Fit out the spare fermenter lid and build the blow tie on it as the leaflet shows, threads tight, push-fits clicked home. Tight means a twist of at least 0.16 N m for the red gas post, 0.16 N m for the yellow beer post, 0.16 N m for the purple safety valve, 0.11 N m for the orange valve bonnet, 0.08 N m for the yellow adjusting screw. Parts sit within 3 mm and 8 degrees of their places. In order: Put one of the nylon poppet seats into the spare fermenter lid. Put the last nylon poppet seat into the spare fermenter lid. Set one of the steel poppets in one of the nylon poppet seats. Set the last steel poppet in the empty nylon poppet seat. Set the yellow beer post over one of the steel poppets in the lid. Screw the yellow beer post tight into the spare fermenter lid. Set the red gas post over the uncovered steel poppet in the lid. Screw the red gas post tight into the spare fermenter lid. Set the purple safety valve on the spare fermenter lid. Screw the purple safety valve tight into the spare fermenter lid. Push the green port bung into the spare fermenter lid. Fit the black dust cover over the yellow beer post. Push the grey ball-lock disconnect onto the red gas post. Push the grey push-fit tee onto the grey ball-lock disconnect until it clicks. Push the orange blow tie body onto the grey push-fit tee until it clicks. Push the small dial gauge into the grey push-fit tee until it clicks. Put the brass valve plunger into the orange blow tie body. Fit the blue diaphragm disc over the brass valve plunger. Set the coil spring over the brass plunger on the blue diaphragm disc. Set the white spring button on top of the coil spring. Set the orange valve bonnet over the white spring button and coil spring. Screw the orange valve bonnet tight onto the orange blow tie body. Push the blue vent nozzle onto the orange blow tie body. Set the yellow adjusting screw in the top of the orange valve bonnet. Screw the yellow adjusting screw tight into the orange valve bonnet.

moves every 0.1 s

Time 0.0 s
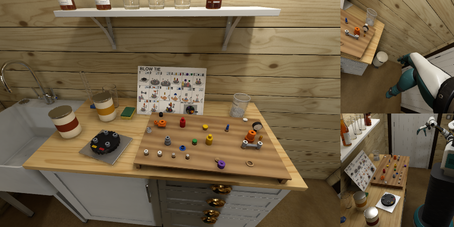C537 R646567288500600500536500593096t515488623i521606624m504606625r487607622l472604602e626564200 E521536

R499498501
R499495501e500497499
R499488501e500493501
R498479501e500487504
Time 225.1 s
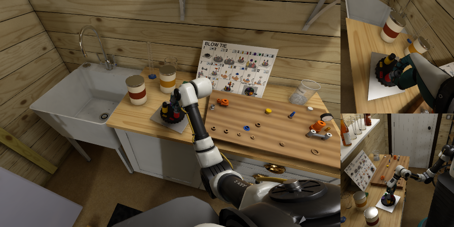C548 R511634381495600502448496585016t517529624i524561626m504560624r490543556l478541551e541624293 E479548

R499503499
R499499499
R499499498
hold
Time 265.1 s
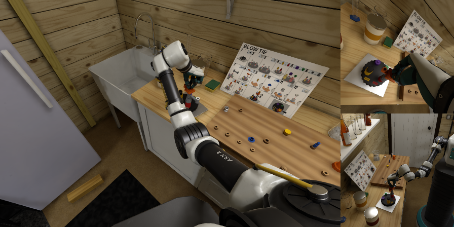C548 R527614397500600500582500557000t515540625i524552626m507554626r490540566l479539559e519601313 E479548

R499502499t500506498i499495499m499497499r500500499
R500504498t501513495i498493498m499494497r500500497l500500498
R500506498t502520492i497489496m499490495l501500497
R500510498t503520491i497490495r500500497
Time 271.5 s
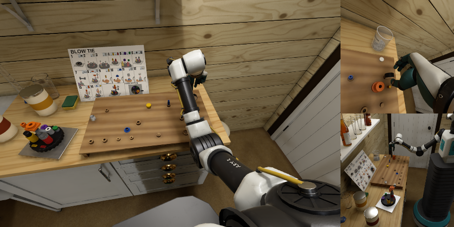C548 R531619400500600500534500594031t515524625i524570626m506570625r490540566l478539560e532610308 E479548

R504509501500481500500
R504509501500481500500
R503509501500481500500
R503508502501482500500
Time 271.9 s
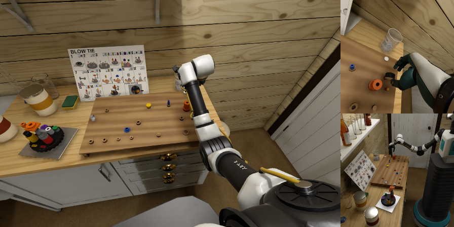C548 R533623401501600500507500600031t515523625i524570626m506570625r490540566l478539560e540612307 E479548

R504507501501483500500
R503506500500486501500
R502504500500489501500
hold
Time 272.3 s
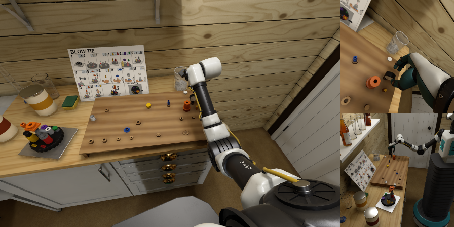C548 R534626402500600500488500599031t515523625i524570626m506570625r490540566l478539560e546613307 E479548

R499500499500498500500
hold
hold
hold
R500505498
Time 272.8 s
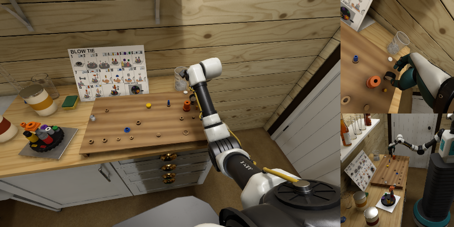C548 R534627402500600500487500599031t515523625i524570626m506570625r490540566l478539560e547613307 E479548

R500512498
R500517498
R499515499t500506500i500494500m500495500
R499510499
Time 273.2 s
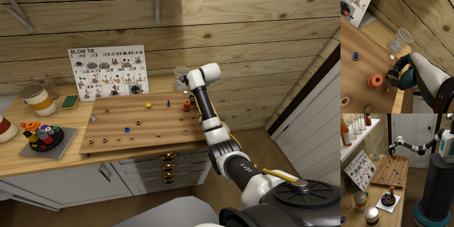C548 R534633402500600500488500599029t515525625i524568626m506569625r490540566l478539560e547614305 E479548

R499505498t500506500i500494500m500495500
Rt500505500i500494500m500495500
Rt500505500i500494500m500495500
Rt500505500i500494500m500495500
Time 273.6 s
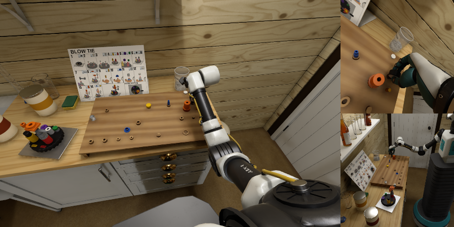C548 R534635402500600500488500599016t515531625i524561626m506562625r490540566l478539560e547615304 E479548

Rt500504499i499497499m500499499
Rt501511496i498495498m500497498r500500499l501500499
Rt502518494i498493497m500494497r500500497l501500497
Rt502519494i498491497m500492497
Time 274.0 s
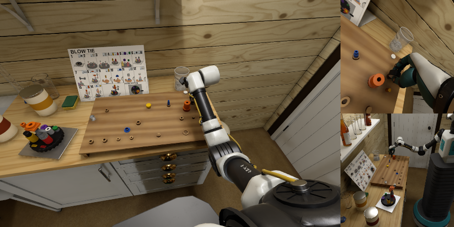C548 R534635402500600500488500599014t515533624i524560626m506562625r490540564l479539558e547615304 E479548

R500497499i498490496r500500497l501500497
R500492499r500500497
R500485499l500500498
R499475499i499490497m499492497r500500497l500500498
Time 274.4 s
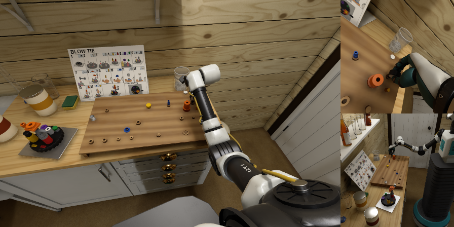C548 R534632402500600500488500599013t515533624i523560625m507561625r490540561l479539555e547614305 E479548

R499468498
R499468498r500501497l500501498
R499473499
R499484499
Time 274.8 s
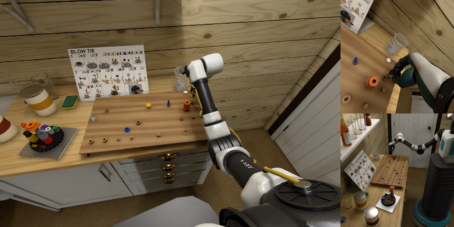C548 R534621402500600500488500599013t515533624i524560626m506561625r491541558l479540553e547611308 E479548

Rr499501499l500501499
hold
hold
Rr500501499l500501499 B500500503
B499501510
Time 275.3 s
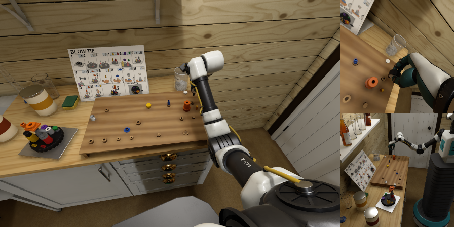C548 R534620402500600500488500599013t515533624i524560626m506561625r490542557l478541552e546610309 E479548

B499503521
R499497498 B498505532
B497506543
B496507553
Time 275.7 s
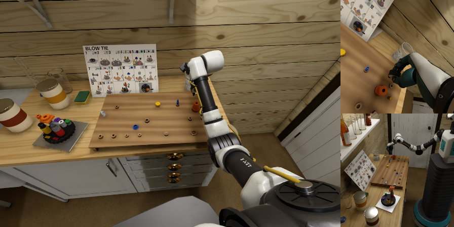C548 R534620402500600500488500599013t515533624i524560626m506561625r490542556l478542551e546610309 E479548

B496507561
B496508567
B495509573
B495510578
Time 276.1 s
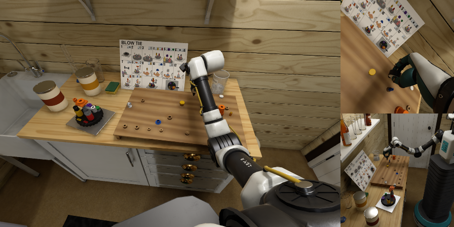C548 R534620402500600500488500599013t515533624i524560626m506561625r490542556l478542551e546610309 E479548

B494510582
B494510581
B494510580
B495510577
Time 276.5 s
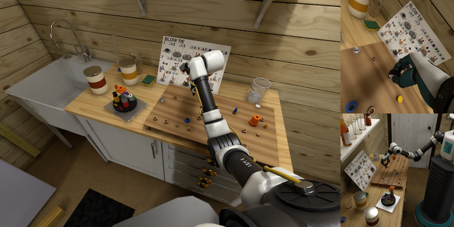C548 R534619402500600500488500599013t515533624i524560626m506561625r490542556l478542551e547610309 E479548

B495510574
B495509569
B496508562
Rt503517494r500501500 B497506552
